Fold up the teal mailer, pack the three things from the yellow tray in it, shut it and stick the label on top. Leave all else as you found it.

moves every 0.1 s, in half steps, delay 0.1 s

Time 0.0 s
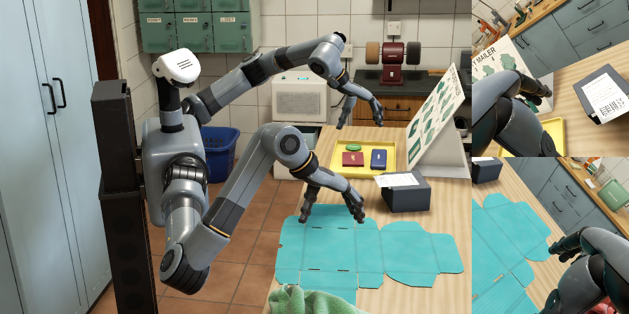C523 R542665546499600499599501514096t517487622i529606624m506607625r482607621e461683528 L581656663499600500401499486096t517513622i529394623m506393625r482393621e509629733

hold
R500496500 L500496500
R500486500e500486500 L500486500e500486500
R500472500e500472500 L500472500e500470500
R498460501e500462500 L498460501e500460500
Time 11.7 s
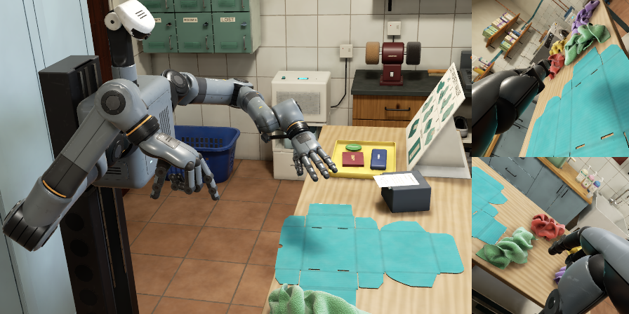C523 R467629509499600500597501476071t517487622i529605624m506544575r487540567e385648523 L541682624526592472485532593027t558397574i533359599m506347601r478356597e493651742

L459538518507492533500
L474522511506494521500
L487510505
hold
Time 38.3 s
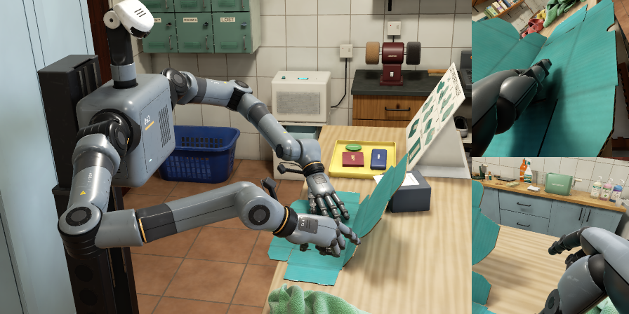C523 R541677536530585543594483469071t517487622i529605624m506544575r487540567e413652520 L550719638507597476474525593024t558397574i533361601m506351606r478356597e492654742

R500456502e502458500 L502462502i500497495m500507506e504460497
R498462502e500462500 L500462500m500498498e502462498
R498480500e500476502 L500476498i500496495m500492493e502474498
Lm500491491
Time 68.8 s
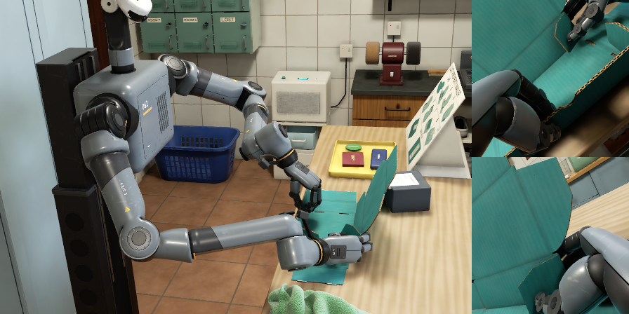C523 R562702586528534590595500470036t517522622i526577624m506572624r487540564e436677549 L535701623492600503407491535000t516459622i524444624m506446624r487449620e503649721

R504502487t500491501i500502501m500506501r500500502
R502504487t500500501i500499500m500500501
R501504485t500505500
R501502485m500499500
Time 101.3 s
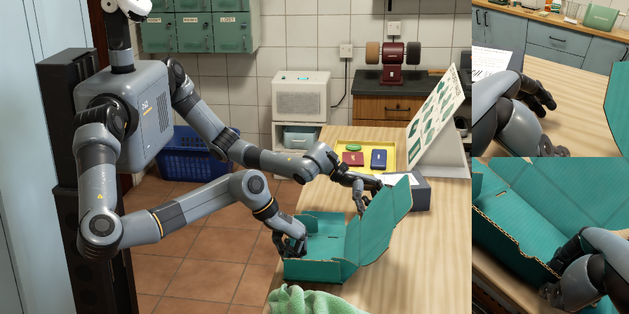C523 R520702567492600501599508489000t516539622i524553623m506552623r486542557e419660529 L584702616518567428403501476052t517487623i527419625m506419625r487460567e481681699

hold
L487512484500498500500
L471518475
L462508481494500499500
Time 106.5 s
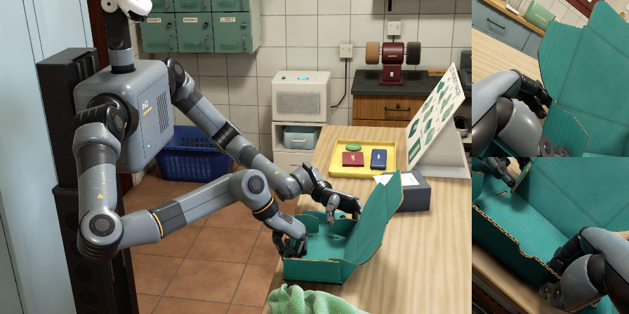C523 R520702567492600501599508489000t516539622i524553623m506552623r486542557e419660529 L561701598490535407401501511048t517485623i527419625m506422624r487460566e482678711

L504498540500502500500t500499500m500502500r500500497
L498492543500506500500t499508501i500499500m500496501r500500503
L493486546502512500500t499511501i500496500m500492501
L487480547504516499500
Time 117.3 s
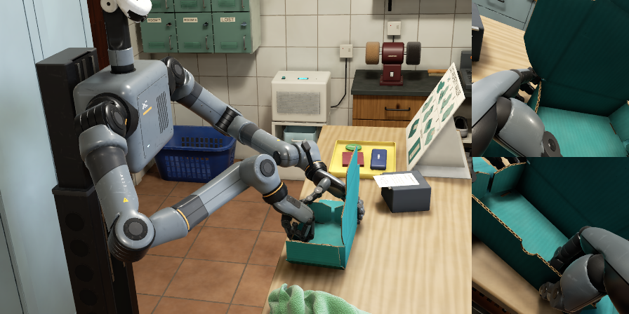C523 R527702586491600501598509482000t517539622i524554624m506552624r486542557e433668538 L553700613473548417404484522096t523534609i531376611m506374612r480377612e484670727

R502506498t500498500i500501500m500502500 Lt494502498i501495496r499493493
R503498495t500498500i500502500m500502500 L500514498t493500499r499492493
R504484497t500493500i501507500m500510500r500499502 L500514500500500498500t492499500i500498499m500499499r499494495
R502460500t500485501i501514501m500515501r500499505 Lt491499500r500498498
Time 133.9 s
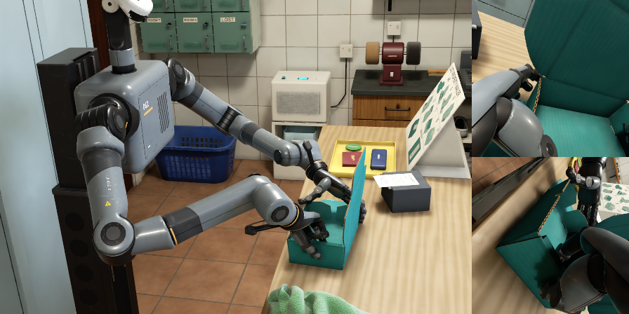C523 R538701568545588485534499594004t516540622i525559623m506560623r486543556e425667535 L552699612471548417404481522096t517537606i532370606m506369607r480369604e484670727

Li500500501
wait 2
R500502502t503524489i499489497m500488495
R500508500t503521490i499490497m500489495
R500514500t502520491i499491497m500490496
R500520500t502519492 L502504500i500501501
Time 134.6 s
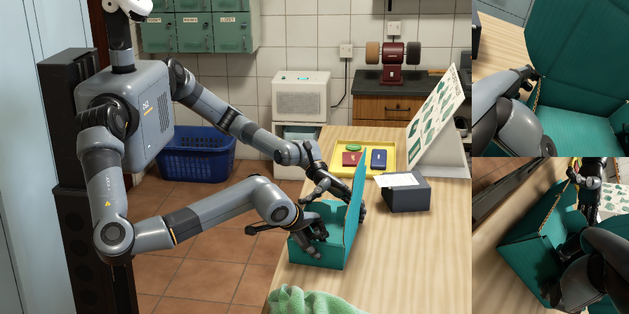C523 R538701568545588485534498594004t516540622i525559624m506560623r486543556e424667535 L552699612471548417404481522096t516537606i532370606m506369607r480369604e484669727

R502524502t503518492i499492497
R502528502t503517493m500491496 Lt498500500
R502532500t504517493m500492497
R500534500
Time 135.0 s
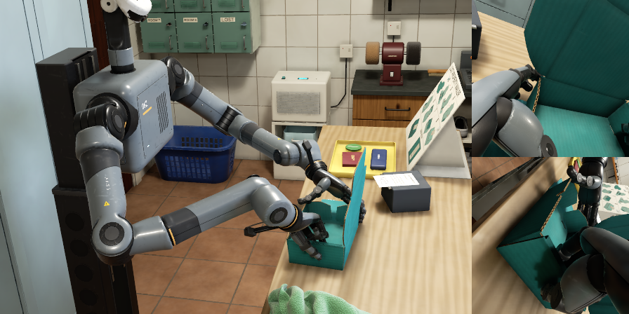C523 R538701568546587485534498594004t515539621i525559623m506560623r486543556e424668535 L552699613471548417404482522096t516537606i532369606m506369607r480369604e484669727

R502534500 Lt499500499
R502532500
R502530500 Li500501501
hold
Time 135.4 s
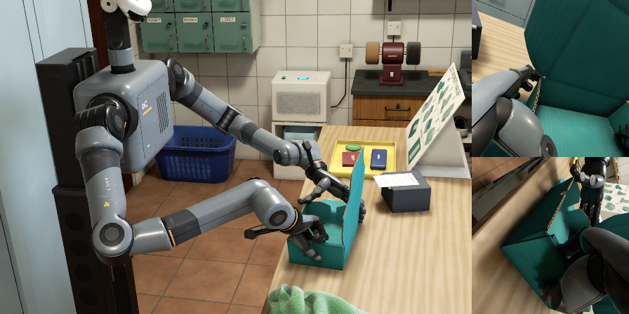C523 R538703568546587485534498594004t514539621i525559623m506559623r486543556e424668536 L552699613471548417404482522096t517537606i532370606m506369607r480369604e484670727

hold
Rt503509497i500497499m500496499 Li500502501
Rt500501500i500500501m500499500 Lt498501499i500502500
Rt500499500i500501500m500501500
R502522498501500504500t500499500i500502500m500502500 Lt498501499
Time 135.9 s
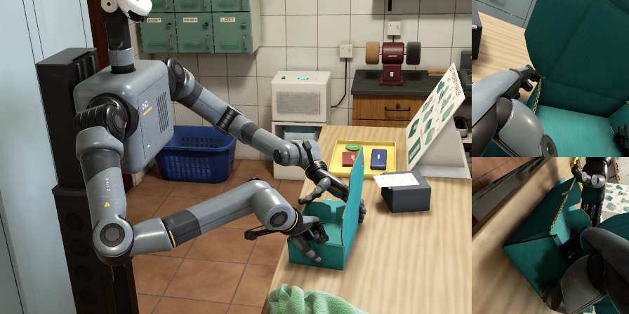C523 R539704569546587485534498594006t514537622i525559624m506559623r486543555e424669536 L552699613471548417404482522096t517537606i532371607m506369607r480369604e484670727

Rt500499499i500503499m500503500
Rt501499499i500503500m500503500 Li500499500
R499520496i500501500 L502504498
Rm500501500r500500502 Li500499500
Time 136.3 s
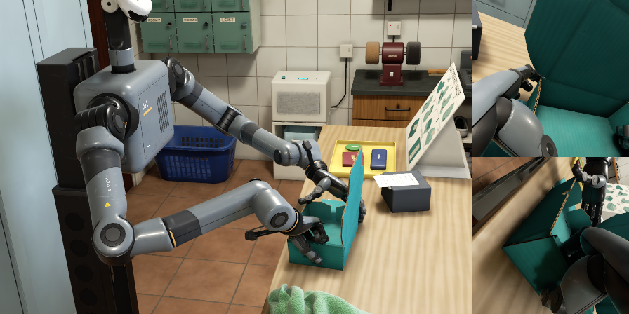C523 R539704569546587486534498594012t514534621i525562623m506562623r486543554e424669536 L552699613471548417404482522096t517537606i532371607m506369607r480369604e484670727

Ri500499500m500499500
Rt500501500m500499500r500500503
hold
hold
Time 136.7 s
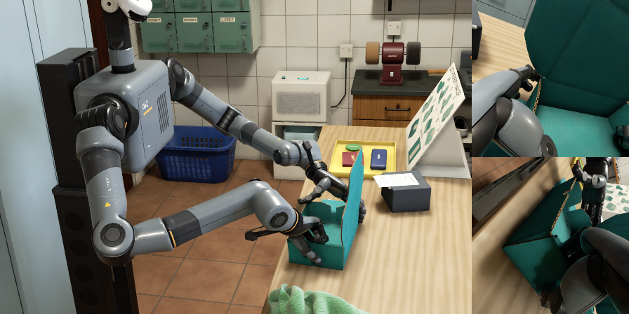C523 R539704569546587486534498594011t514534621i525561623m506562623r486543555e424669536 L552699613471548417404482522096t517537606i532370606m506369607r480369604e484670727

Rt500501500r500500503
hold
hold
R499522496r500499503
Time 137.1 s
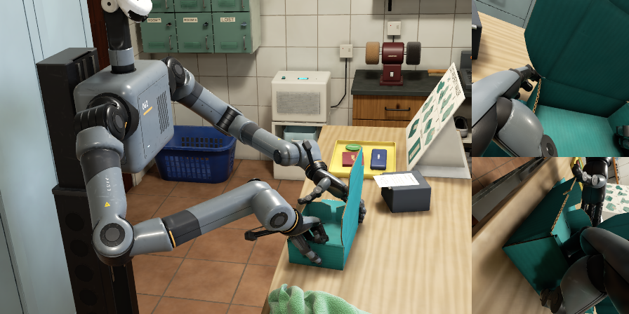C523 R539704569546587486534498594011t514534621i525561623m506562623r486543556e424669536 L552699613471548417404482522096t517537606i532370606m506369607r480369604e484670727

R499526496
R499530496
R499534496
R499536496
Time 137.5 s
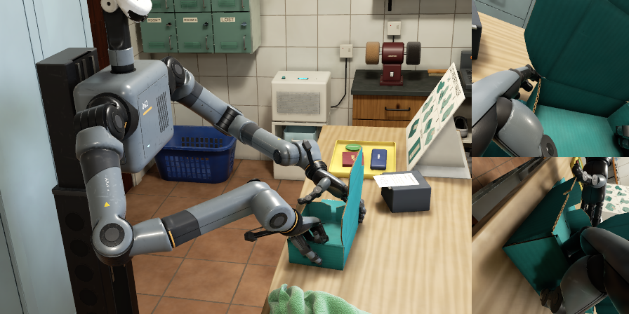C523 R539704569547587486534497594011t514534621i525561623m506562623r486543555e424669536 L552699613471548417404482522096t517537606i532370606m506369607r480369604e484670727

hold
R497538495
Rr500500504
hold
R497540495
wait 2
R497534496t501497500i500503500m500503500r500500506
R497528496t502490501i501508501m500507501r500499509
R500522498t503488502i501508501m500508501r500499513
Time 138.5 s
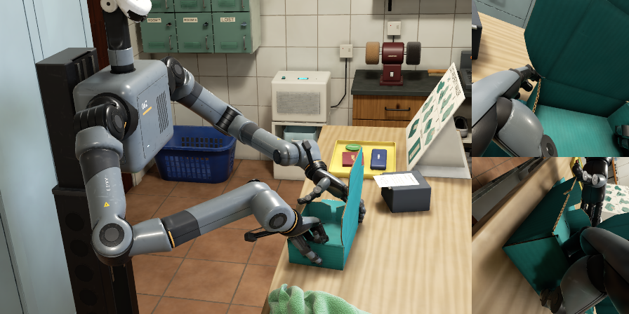C523 R539704569547587486534497594012t514534621i525562623m506562623r486543555e424669536 L552699613471548417404482522096t517537606i532370606m506369607r480369604e484670727

R500516498t502491502i501506502m500506502 L504504499
R502512498t501496501i500503501m500503501r500498513
R502504500r500501513
R504484499501502506500i500501500r500502512
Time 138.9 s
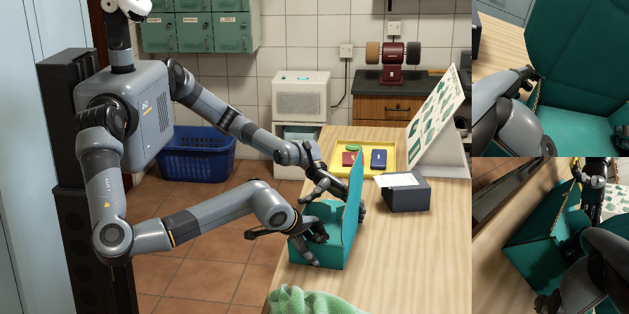C523 R538704569546587486534498594031t517522623i526570625m506570624r487540564e424669536 L552699613471548417404482522096t517537606i532370606m506369607r480369604e484670727

R504462497501504506500t500498500i500502500m500502500r500503509
R502456498504512507500i500503500r500501500
R496466501507522513500i500502500m500502500r500498494
R494476501507526515500r500498493
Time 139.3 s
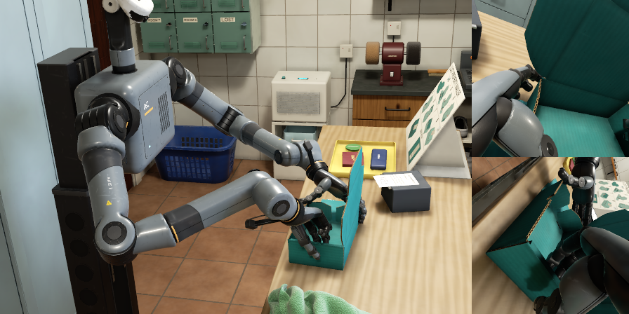C523 R539697569542589485538498592034t517521623i526572625m506572624r487542576e426667535 L553699613471548417404481522096t517537606i532370606m506369607r480369604e484670727

R494482501509530516500r500499494 L500502498
R495484503509532516500 L502498498
R493484504509530516500r500500498 L504494497
R493484504509530516500 L504490497
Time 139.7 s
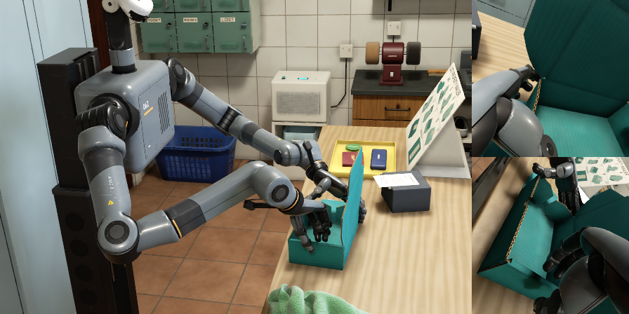C523 R537693569527595483558498581036t516521623i526573625m506573624r487540568e427667535 L553699612471548417404481522096t517537606i532370606m506369607r480369604e484670727

R495484503509530516500 L504486501
R495484503509530516500 L511486522t501500500
R495484503509532516500 L517486544
R495484505509530516500 L517486554500502500500
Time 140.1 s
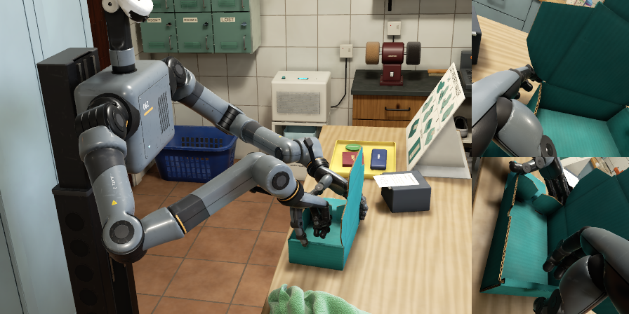C523 R535689569511598486575501566036t516521623i526573625m506573624r487540567e430667536 L554697614472548417404482522096t515537606i532370606m506369607r480369604e485668728

R495484505509530516500 L516486550502504498500t501500500
R495484503509530516500 L516488538507512493500
R492486502509530516500 L512488528512520487500
R491490508507532513500 L509488523513524483500
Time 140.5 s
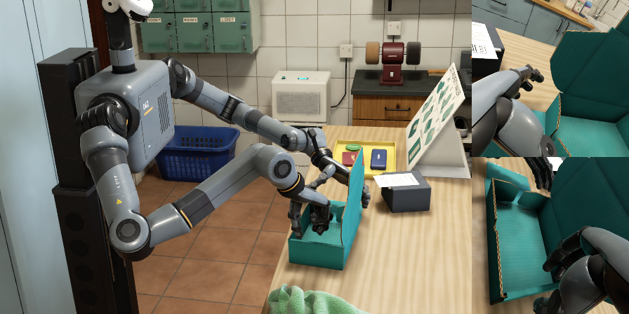C523 R533686571496600492588507547036t516521623i526573625m506573624r487540567e434667537 L557694624469550419405484526096t517537606i532370606m506369607r480369604e487661735

R491494516504534509500 L506488519513526483500
R490500522501534506500 L506488519515528483500
R489506527498534502500 L506488519515528483500
R488510531498534500500 L505488517513528483500
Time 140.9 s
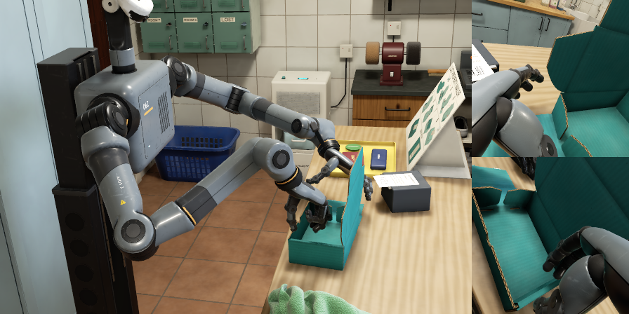C523 R531684574488599498596513523036t516521623i526573625m506573624r487540567e435668539 L559692629462562432410493543096t517537606i532370606m506369607r480369604e491654737

R488510531498536500500 L504488518513528483500
R488508531498536502500 L502490520515528483500
R490508531498536502500 L502490520515526483500
R490508531498536502500 L502492520515526485500
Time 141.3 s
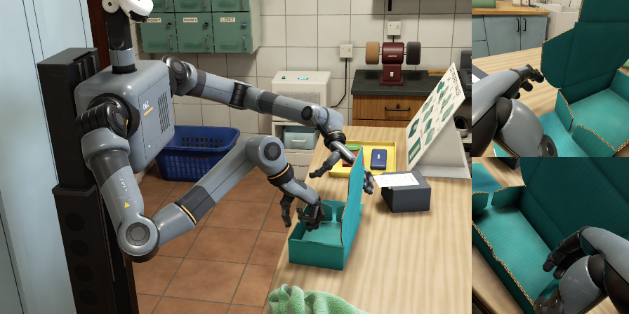C523 R528686580487599501599513496036t516521623i526573625m506573624r487540567e436672544 L560690634458574447421499561096t517537606i532370606m506369607r480369604e494650735

R489508529498532500500 L502492518515528483500
R493504518498520500500 L502492518515528483500
L502492518513526483500
L500492518513526483500
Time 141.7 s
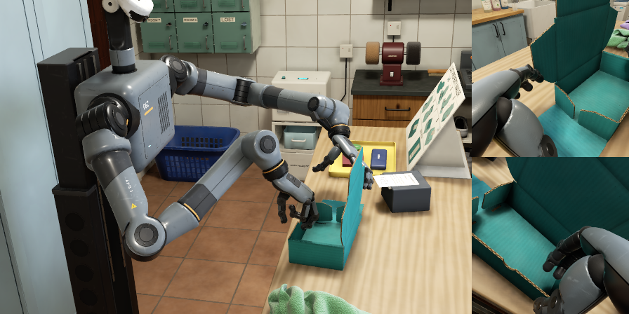C523 R526687586487599503595513474036t516521623i526573625m506573624r487540567e438675548 L560688639459584464435501576096t517537606i532370606m506369607r480369604e497647734

L498492519513526485500
L498496513509516492500
hold
hold
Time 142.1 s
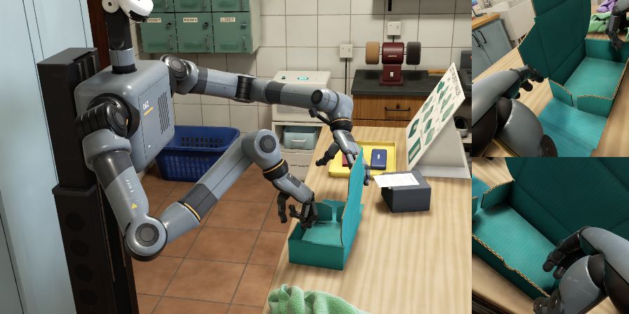C523 R526687586487599503595514473036t516521623i526573625m506573624r487540567e438675548 L560687643463590478449500586096t517537606i532370606m506369607r480369604e499644733

hold
hold
hold
R498500498 L498500498
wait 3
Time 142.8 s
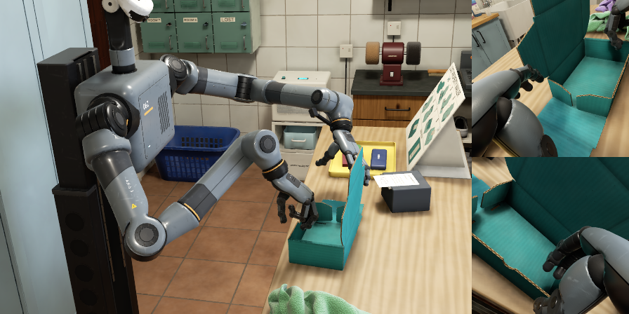C523 R526687586487599503595514473036t516521623i526573625m506573624r487540567e438675548 L560687643463590478449500586096t517537606i532370606m506369607r480369604e499644733

Li500501501
Lt500495504i499506506m500503503r501509505
Lt500488510i499512511m500511510r504541511
Lt500480514i498518514m500517514r507579490
Lt500482511i498517511m500519513r506577466
Lt500487507i499513507m500515509r503548457
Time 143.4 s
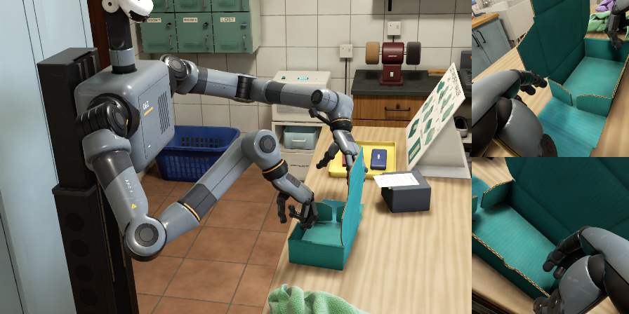C523 R526687586487599503595514474036t516521623i526573625m506573624r487540567e438675548 L560687643463590478449500586096t517526615i531380616m506378616r484412614e499644733

Lm500509504
Lr500503489
Lm500501500r500501494
R500512500
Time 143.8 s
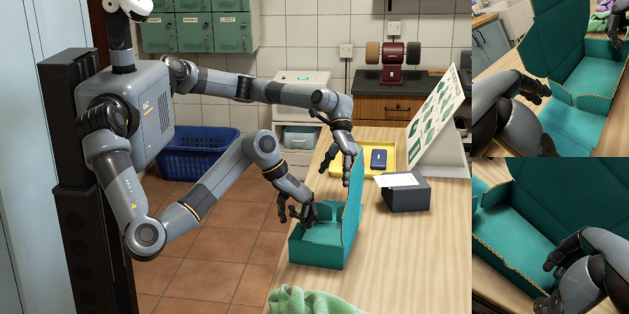C523 R526687586487599503595514474036t516521623i526573625m506573624r487540567e438675548 L560687643463590478449500586096t517513622i529393623m506393625r487459571e499644733

R500532500
R500544500
R500546500 Lr500500499
R500542500
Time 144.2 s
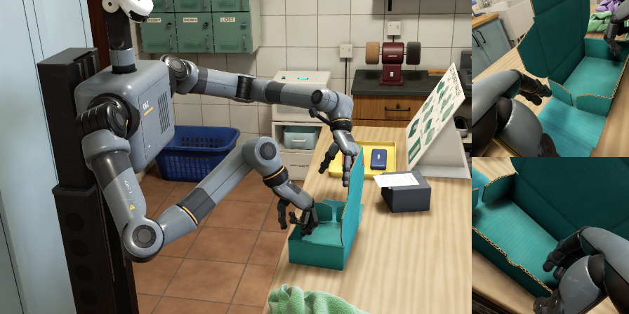C523 R526693586486599503595514474036t516521623i526573625m506573624r487540567e436676548 L560687643463590478449500586096t517513622i529393623m506393624r487460567e499644733

R502538500
R502530500
hold
hold
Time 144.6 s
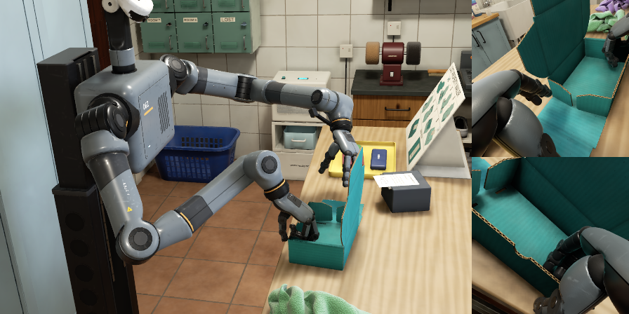C523 R526701586486599503595514474036t516521623i526573625m506573624r487540567e433678549 L560687643463590478449500586096t517513622i529393623m506393624r487460567e499644733

hold
Rt500505500i499494500m500495500
hold
Ri499494500
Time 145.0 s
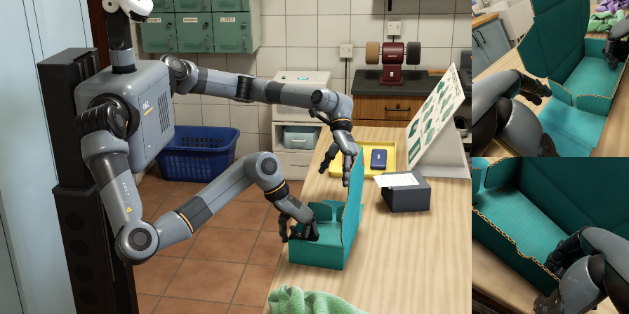C523 R526701586487599503595514474032t517523623i526570625m506571624r487540567e433678549 L560687643463590478449500586096t517513622i529393623m506393624r487460567e499644733

Rt500504500i499494500m500495500
Rt500503500i499494500m500495500
Rt500504500i499494500m500495500
Rt500504500i499494499m500495500
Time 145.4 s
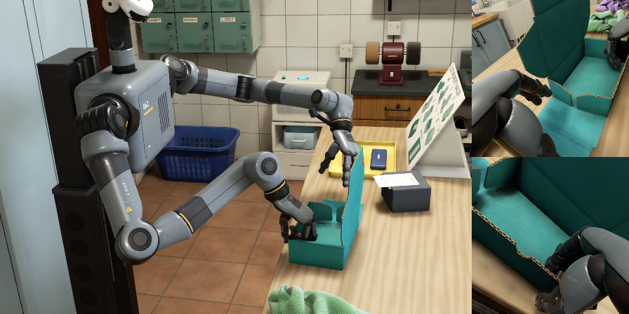C523 R526701586487599503595514474020t517527623i525563625m506565624r487540567e433678549 L560687643463590478449500586096t517513622i529393623m506393624r487460567e499644733

Rt500504500i499494499m500495500
Rt500504500i499494500m500495500
Rt500504500m500495500
Rt500504500i500496500m500495500
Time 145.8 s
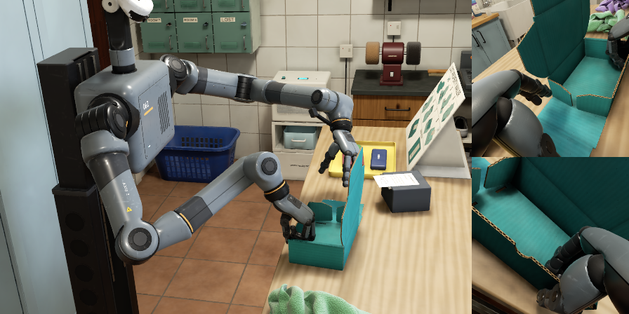C523 R526701586487599503595514474009t517532623i524556625m506559625r487540567e433678549 L560687643463590478449500586096t517513622i529393623m506393624r487460567e499644733

Rt500504500i500496500m500495500
Rt500504500m500495500
Ri500499500m500496500
Rt501512496i499493497m500495497r500500498
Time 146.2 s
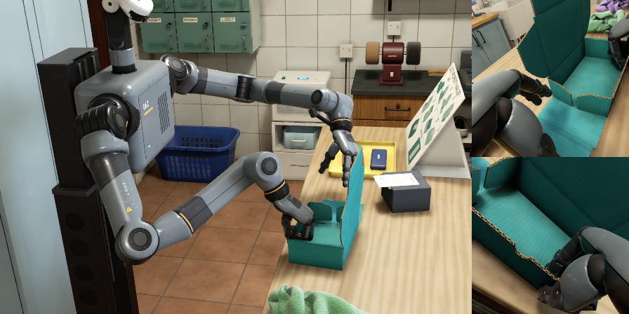C523 R526701586487599503595514474002t517535624i524553625m506553625r487540567e433678549 L560687643463590478449500586096t517513622i529393623m506393624r487460567e499644733

Rt503525489i499486493m500490493r500500497
Rt505534482i498481490m500486490
Rt505532484m500487492r500500497
Rt505532484i498481491m500487492r500500497
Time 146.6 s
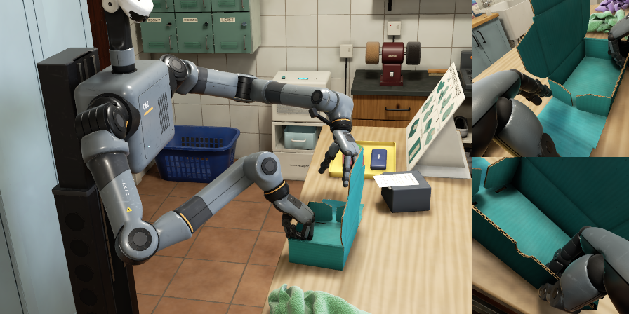C523 R526701586487599503595514474000t516538623i524552624m506551623r487540564e433678549 L560687643463590478449500586096t517513622i529393623m506393624r487460567e499644733

Rr500500497
Rr500500497
hold
Ri498480491m500487493r500500497
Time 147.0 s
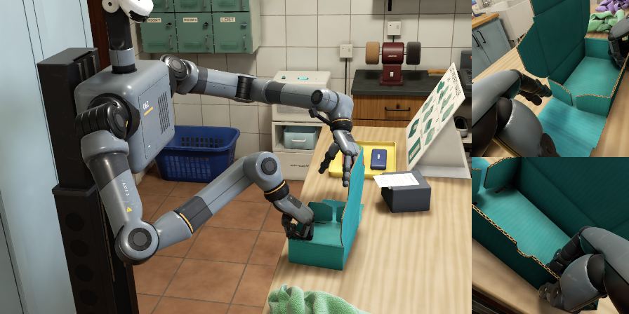C523 R526701586487599503595513474000t516538623i524552625m506551623r487540560e433678549 L560687643463590478449500586096t517513622i529393623m506393624r487460567e499644733

R500504500
R498510500
R498514500r500501499
R498518500
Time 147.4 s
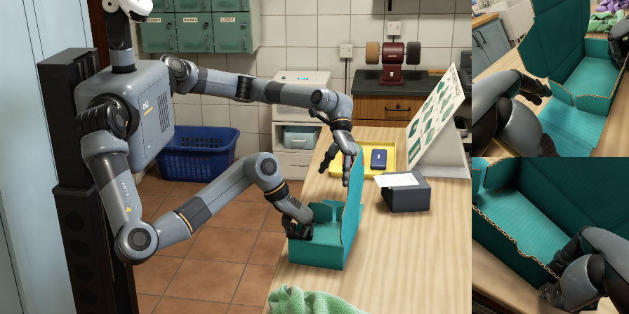C523 R526702586487599503596513473000t516538623i524552625m506551623r487540558e432678549 L560687643463590478449500586096t517513622i529393623m506393624r487460567e499644733

R498520500 L502500498
R498522500r500501499
hold
hold
L509502506492510491500t500495502i499506502m500506500
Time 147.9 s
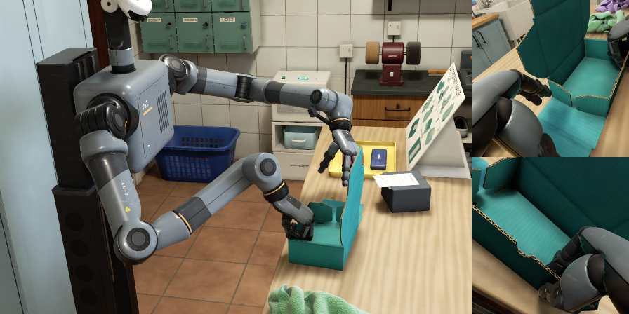C523 R527702586488599503596512473000t516538623i524551625m506550623r487542557e432678549 L559687643463590478449500586096t517513622i529393623m506393624r487460567e499644733

R498520500501500506500 L515502513482520483500t500489502i499511502m500512500
R504506497504500511500 L516502517478522482500i499511501m500512500
R507492496505500517500 L516502517476522482500t500488501i499511500m500512500
R511476496506500521500 L511504516478522480500i499509499m500512500
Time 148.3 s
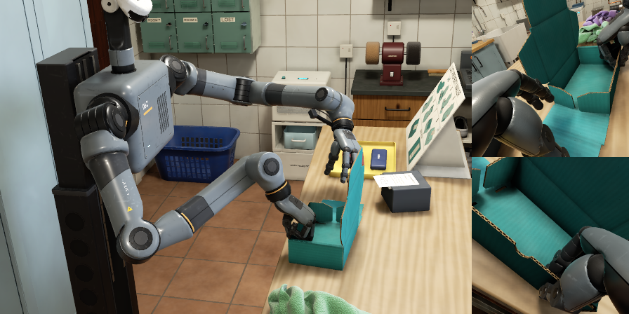C523 R527701586483598504595518473000t516538623i524552625m506551623r487542557e434678549 L562687645470591470462517591083t517504624i528405625m506404624r487460567e497647733

R513464495509500523500t505533483i499481490m500487491r500501500 L505506517482520479500i499510500m500510500
R517462495509500525500 L495514515487520476500t499496498i500504500m500505500e487512507
R517466495509500527500 L487524515492518471500t499496499m500501500
R511480496507500517500 L482528514494518469500t500498500i500503500m500503500
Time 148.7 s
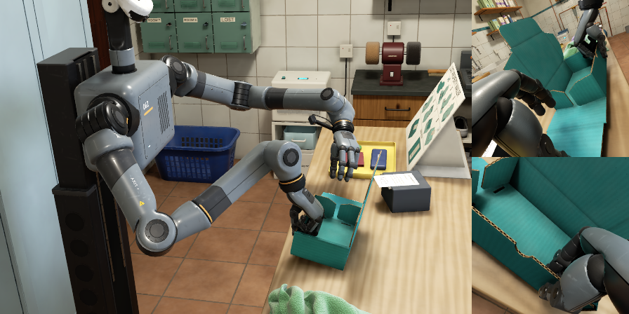C523 R529694585466593510590536475000t516538623i524552625m506551623r486543557e444674551 L563689649481591463481534592064t517496624i527414625m506415624r487460567e495651734

R504494499 L480530512494516469500i500502500m500501500
L481534506495514475500t500499500i500500499
L484538501496510480500t500491500i500502500m500503500r500500499
L487540488498506488500t500499500i500501500m500500501r500500501
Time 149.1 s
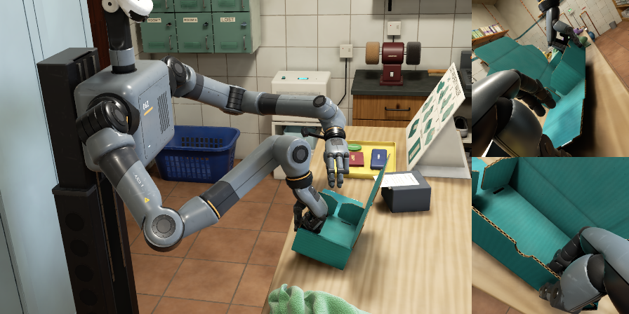C523 R530693584461591512588540476000t516538623i524552625m506551623r486543557e448672552 L559696650496591460500541591061t517494624i527415624m506416624r487460567e489656737

L489536474t500500499m500501500r500500501
L486520462t500501500m500499500r500500501
L486504458
L488498472m500499500
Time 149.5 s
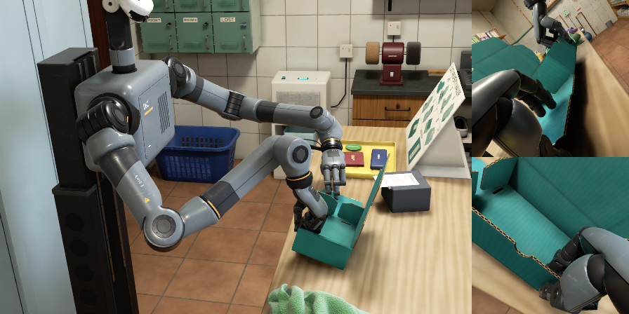C523 R530693584462591512588540476000t516538623i524552625m506551623r486543557e448672552 L557703644499591459503541591058t517491624i527417625m506417625r487460567e488660735

Lt500498500
L497500496
Lt501494500
R499502504500498498500 Lt502494500
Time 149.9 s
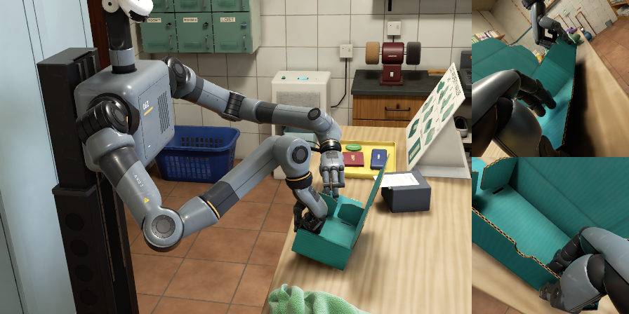C523 R530693584461592512588540475000t516538623i524552625m506551623r486543557e448672552 L556702642499591459503541591061t515494623i527417625m506417625r487460567e488660734

R491516506495498487500 Lt502493500
R484532509491500473500 Lt502493500
R478538511487500466500 Lt502493500
R478536511487500468500
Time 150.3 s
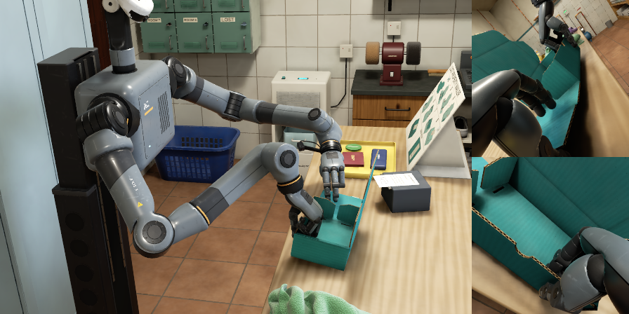C523 R528697585474596507593527474000t516538623i524552625m506551623r486543557e442675551 L556703642499591459503541591058t516491623i527417625m506417625r487460567e488660734

R485524509494498481500 Lt502494501
R495510505498498492500
Lt501497501
hold
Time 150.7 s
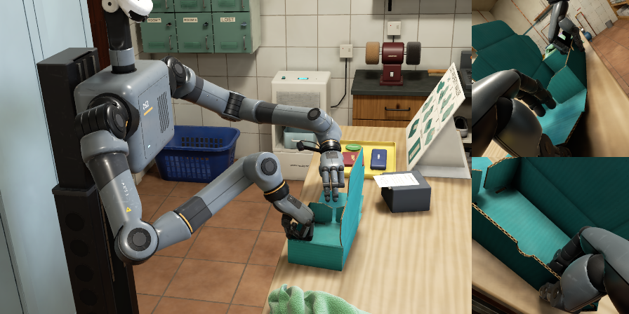C523 R526701585487599503595513473000t516538623i524552625m506551623r486543557e432678549 L556702642499591459503541591055t517488624i527417625m506417625r487460567e488660734

Lt501498500
hold
R498506502 Lt501499500
R500512502
R500516500 Lt500500499
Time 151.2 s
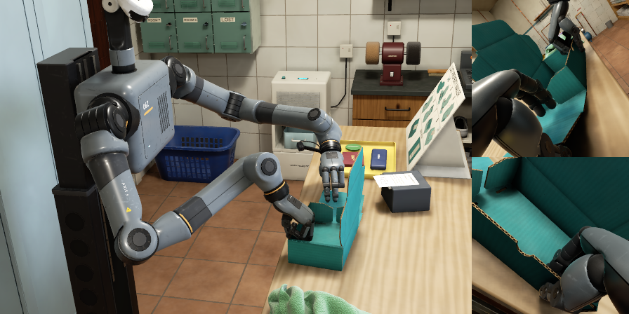C523 R526702586487599503595513473000t516538623i524552625m506551623r486543557e432678549 L556702642499591459503541591054t518488624i527417625m506417625r487460567e488660734

R498518500 Lt500501500
R498520500
Lt499501500
hold
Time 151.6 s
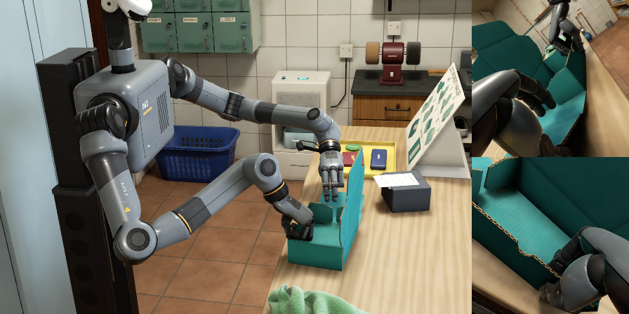C523 R526702586488599503596512473000t516538623i524552624m506550622r486543557e432678549 L555702642499591459503541591056t518489624i527417625m506417625r487460567e488660734

Lt499500500
Lt499500500
hold
L503496495
